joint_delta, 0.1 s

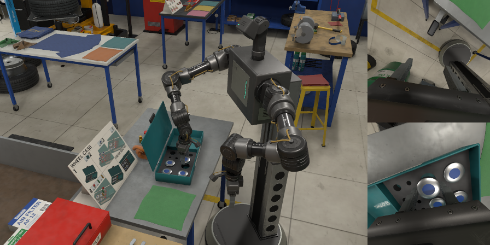R joints 75 2 -115 93 -66 -16 -147, 415 -37 924, 0 -1 -100, 54 84 -1, 56. L joints 94 77 -111 130 -76 -10 126, 330 451 1071, 0 0 -100, -26 -97 0, 79. Torso joints 933. Base. Camera 773 1464 2168, -19 -82 -54, -97 24 -2

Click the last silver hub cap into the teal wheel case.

R477496486470522488476490 B500500500
